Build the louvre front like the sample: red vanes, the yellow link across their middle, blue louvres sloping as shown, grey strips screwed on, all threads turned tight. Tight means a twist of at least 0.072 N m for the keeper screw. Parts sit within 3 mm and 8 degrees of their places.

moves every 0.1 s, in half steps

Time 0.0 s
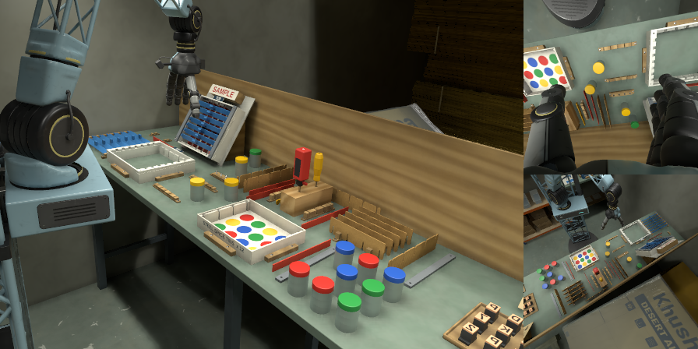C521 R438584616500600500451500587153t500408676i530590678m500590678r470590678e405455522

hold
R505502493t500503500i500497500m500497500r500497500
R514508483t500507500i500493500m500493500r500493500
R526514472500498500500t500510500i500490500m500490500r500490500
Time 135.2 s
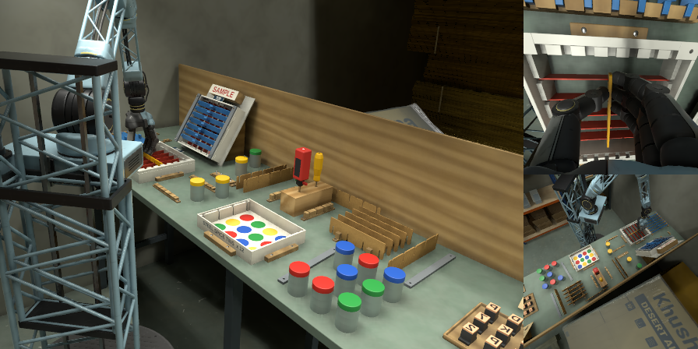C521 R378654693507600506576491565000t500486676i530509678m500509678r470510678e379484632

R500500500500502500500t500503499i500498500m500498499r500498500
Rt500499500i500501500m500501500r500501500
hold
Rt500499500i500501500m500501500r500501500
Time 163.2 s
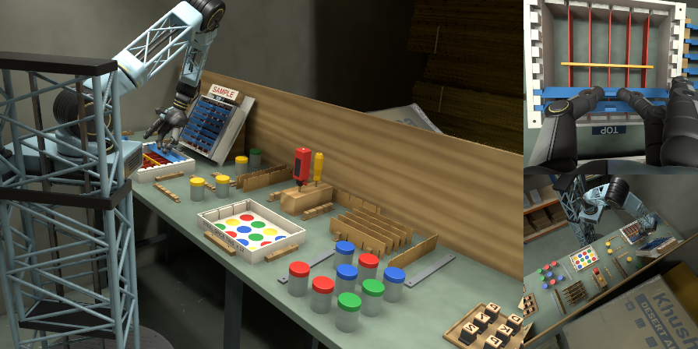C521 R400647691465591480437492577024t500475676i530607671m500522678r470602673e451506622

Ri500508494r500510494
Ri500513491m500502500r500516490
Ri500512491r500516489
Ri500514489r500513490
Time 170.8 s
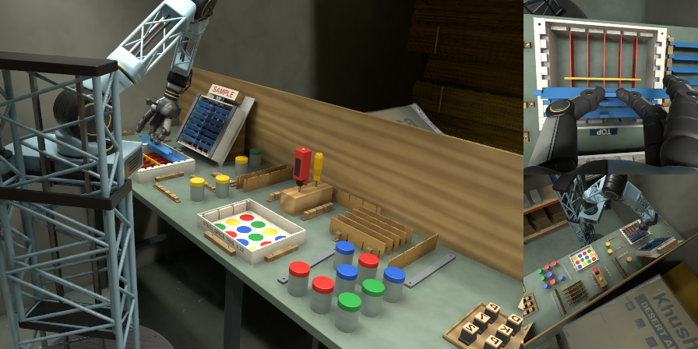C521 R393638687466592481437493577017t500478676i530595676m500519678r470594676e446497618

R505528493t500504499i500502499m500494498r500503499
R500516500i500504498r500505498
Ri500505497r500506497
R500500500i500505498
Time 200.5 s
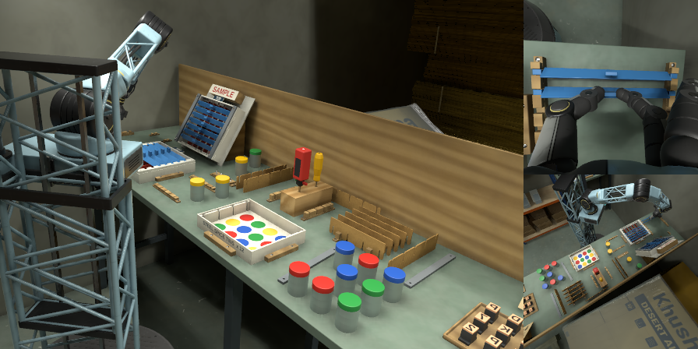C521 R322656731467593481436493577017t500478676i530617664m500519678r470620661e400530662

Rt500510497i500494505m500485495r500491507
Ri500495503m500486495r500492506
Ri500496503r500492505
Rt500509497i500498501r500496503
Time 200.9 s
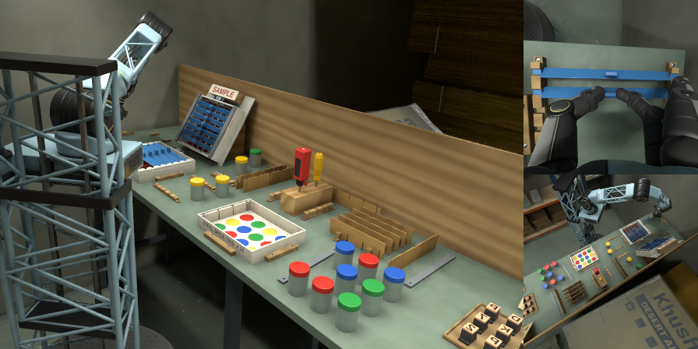C521 R322656731467593481436493577017t500478676i530607671m500518678r470609669e400530662

R500492500r500497502
R500478500r500496502
R500458500i500497502r500499500
R502438500i500495503r500499500
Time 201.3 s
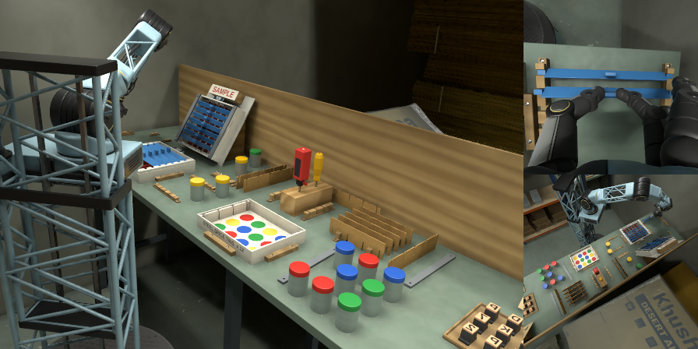C521 R322651731467593481436493577017t500478676i530608670m500518678r470604672e400527661

R511428489r500496502
R527426469
R547442447i500498501r500494503
R564468432e560446452
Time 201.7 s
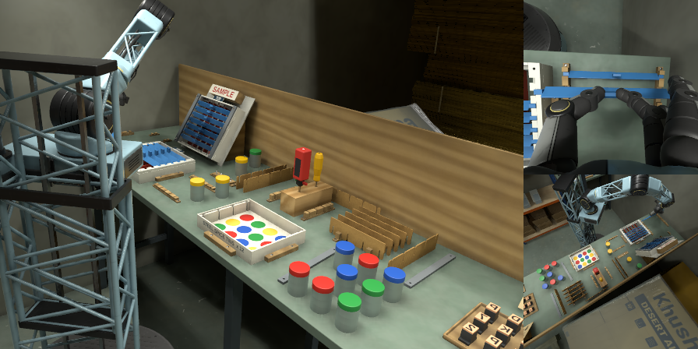C521 R328637725467593482436493577017t500478676i530603673m500518678r470601674e405514653

R571492425i500498501r500496502
R573500423
R573500421i500498501r500497501
R573500421
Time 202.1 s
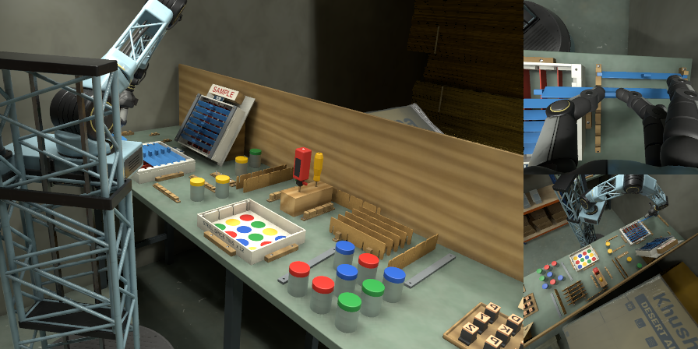C521 R341636711467593482436492577017t500478676i530601674m500518678r470597675e418504642

R575500421
R573500421i500498500r500499500
R573500423
R573500423498500500500i500498501
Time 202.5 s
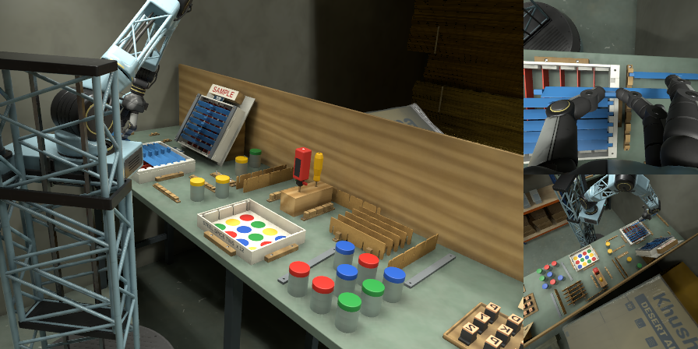C521 R359636692467593482436492577017t500478676i530598675m500518678r470595676e428495629

R573500423i500496502
R573500423e545474440
R564508432
R549520447
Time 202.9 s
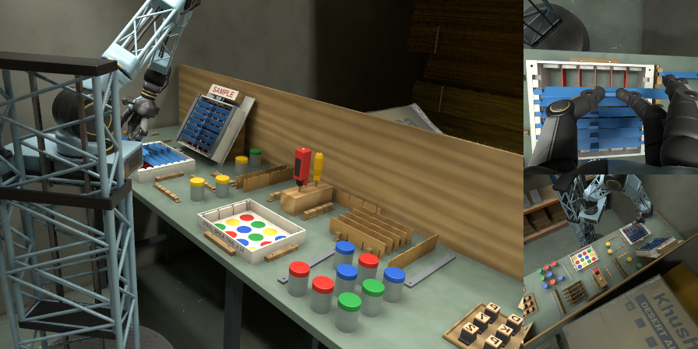C521 R374636676467593482437492577017t500478676i530595676m500518678r470595676e437490616

R529528469
R513530487
R504522498
R500512500
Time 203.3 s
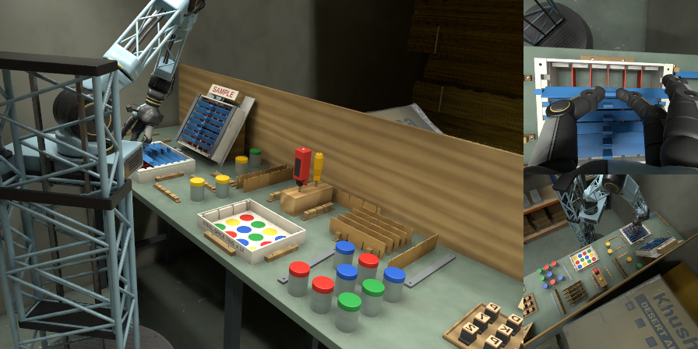C521 R378642671467592481437493577017t500478676i530595676m500518678r470595676e440492616

hold
hold
hold
hold
R502502500502500504500
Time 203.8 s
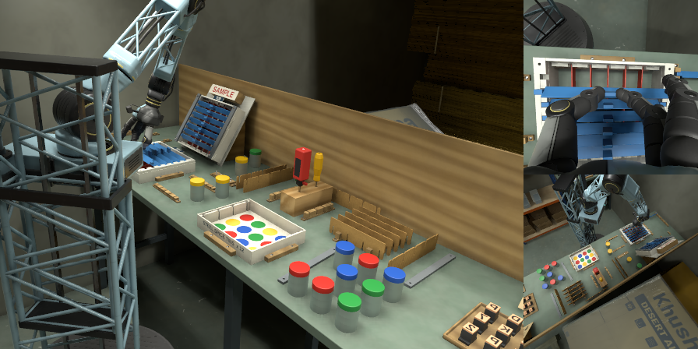C521 R378642671467592481437493577017t500478676i530595676m500518678r470595676e439492617

R504508500505500506500
R504512498
R500516498
R500512498
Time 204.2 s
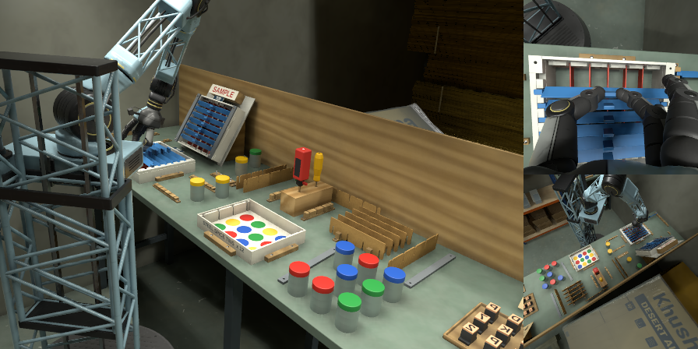C521 R378645671465592483437490577017t500478676i530595676m500518678r470595676e442494617

R502506496
R502504498498500498500
R500506500496500496500
R498508502494500497500
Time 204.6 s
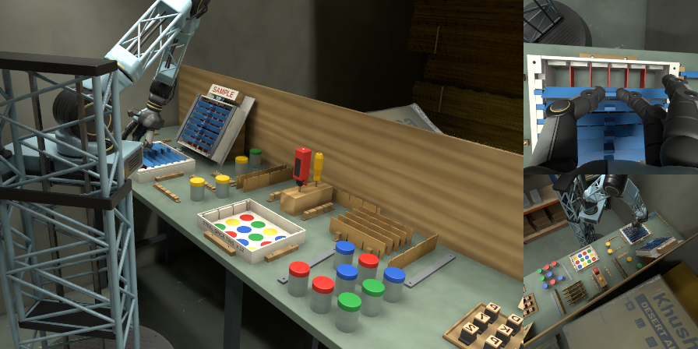C521 R378646671466592482437492577017t500479675i530595676m500519678r470595676e441494618

R500508502496500496500
hold
hold
hold
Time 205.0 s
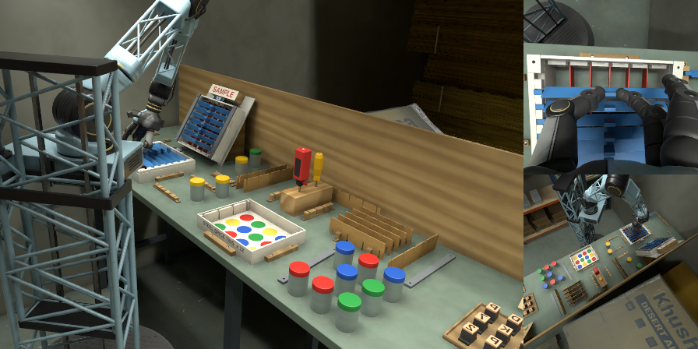C521 R378647671467592480436494577017t500479675i530595676m500519678r470595676e440495620

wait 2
Rt500505499m500493498
Rt500501500m500499500
Rt500499500m500501500
hold
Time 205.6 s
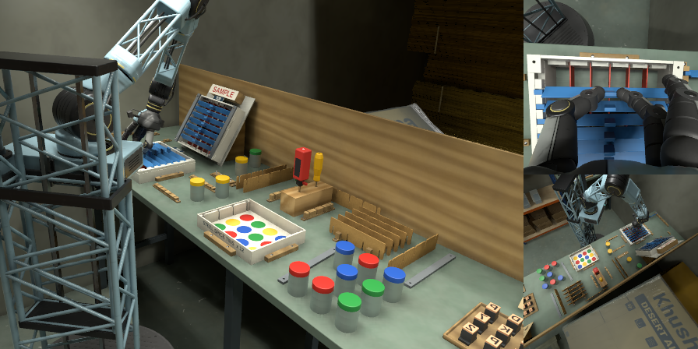C521 R378647671467592480436494577019t500478676i530595676m500520679r470595676e440495620

Rt500499499m500500499
Rt500499500m500501500
Rt500495500i500502499m500505500r500502499
Rt500495500i500516492m500505500r500514492
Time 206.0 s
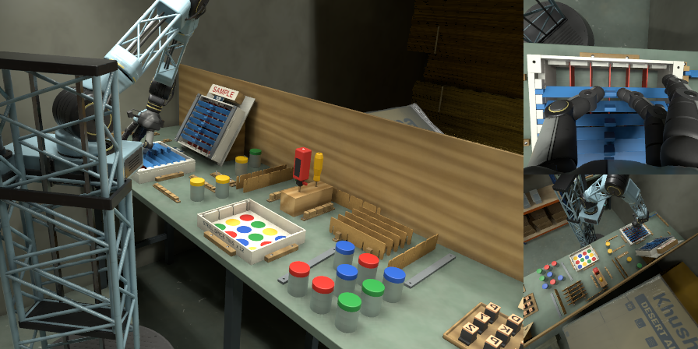C521 R379647671467592480436494577023t500476676i530595676m500522678r470595676e440495620

Ri500520488r500520489
Rt500498500i500520487r500518489
Ri500514489r500513491
Ri500511491r500511492
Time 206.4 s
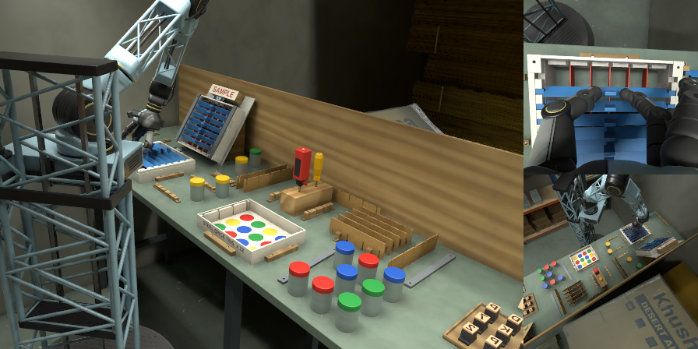C521 R378647671467592480436494577031t500472676i530617663m500526678r470615664e440495620

R498492500i500507494
R498480500r500506496
R496462502
R489444509i500501499
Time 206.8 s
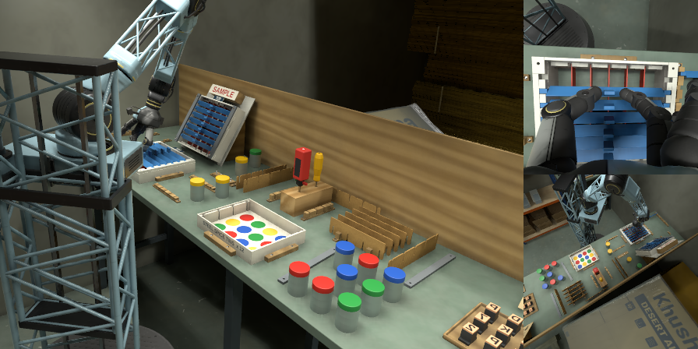C521 R378643671467592480437494577031t500472676i530624658m500526678r470624658e439492618

R468448527r500501499
R440470550
R424492565
R418500572r500502498
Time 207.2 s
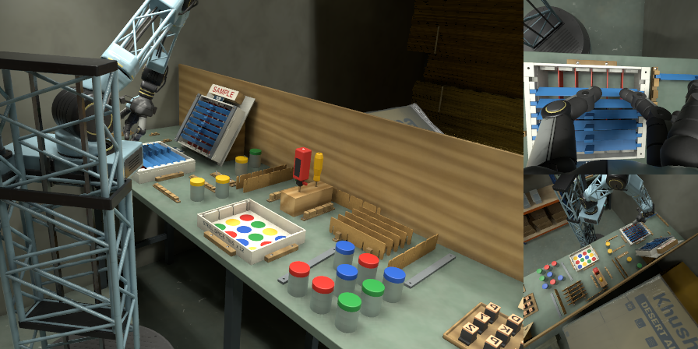C521 R367636681467592480436494577031t500472676i530624657m500526678r470623658e432491622

R418500570e461532560
R416500570e461534558
R416500572
R418500572504502502500
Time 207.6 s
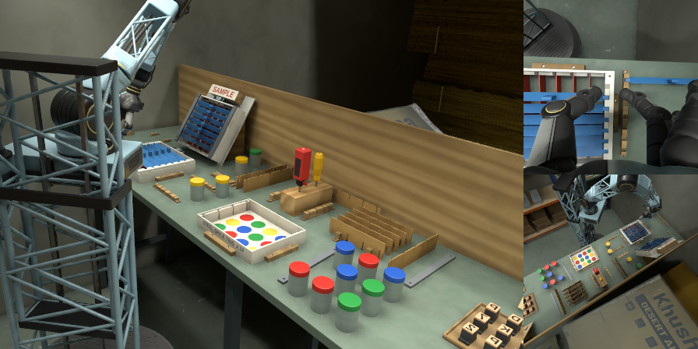C521 R350636696467592479436495577031t500472676i530624657m500526678r470623659e423499635

R418500572
R420500570
R418500570
R418498570
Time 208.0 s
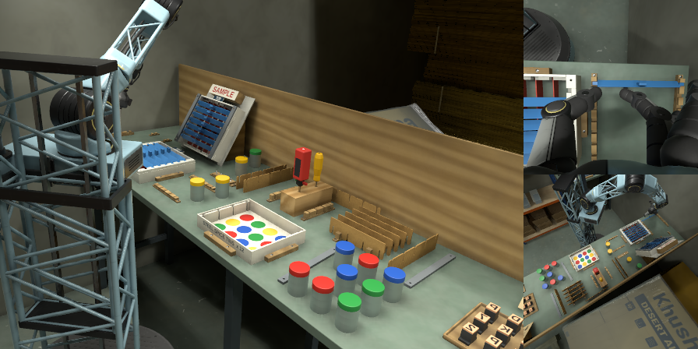C521 R332636711467592480437494577031t500472676i530624657m500526678r470623659e411507646

R422506567
R426520565
R442540551
R470558527
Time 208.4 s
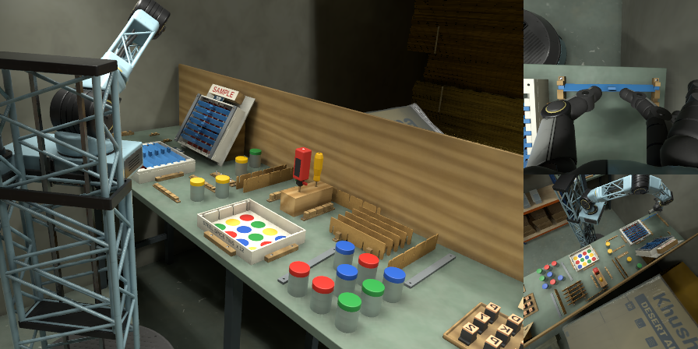C521 R317640725467592480437494577031t500472676i530624657m500526678r470623659e399518656

R493560507e498538520
R502546500e507526511
R502526500
hold
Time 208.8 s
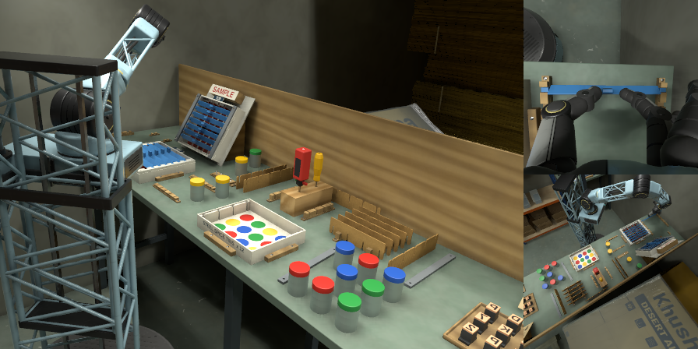C521 R316650726467592481437493577031t500472676i530624657m500526678r470623659e398524660

hold
hold
hold
hold
R502510496
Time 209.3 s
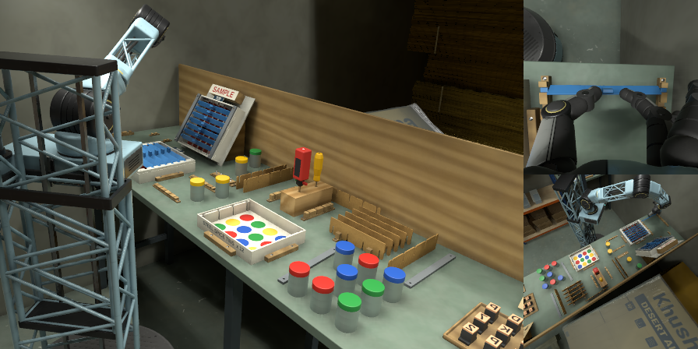C521 R316650726467592481437493577031t500472676i530624657m500526678r470623659e398524660

R501522492502498500500
R501528494
R500524496
R500514498
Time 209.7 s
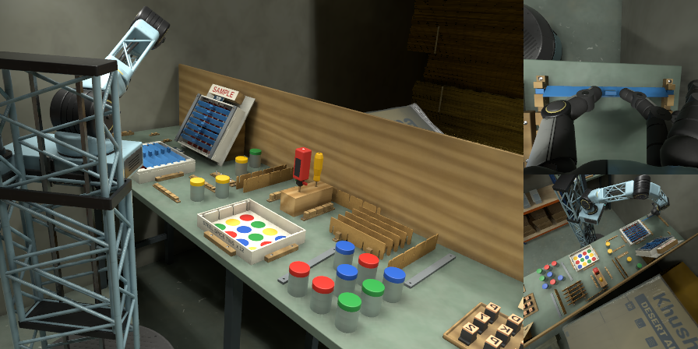C521 R316655725467593482436492577031t500472676i530624657m500526678r470623659e398526661

hold
hold
Rt500501500m500498500r500502498
Rt500504500m500495500
Rm500495500
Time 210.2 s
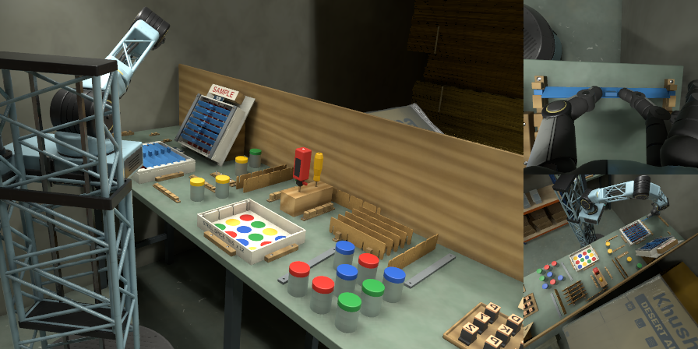C521 R316656724467593482436492577026t500474676i530624657m500523678r470622659e398526661

Rt500504500m500495500
Rt500504500m500495500
Rt500504500
Rt500500501m500499499
Rt500503499i500498502m500494498r500501499
Rt500506497i500494505m500488495r500498502
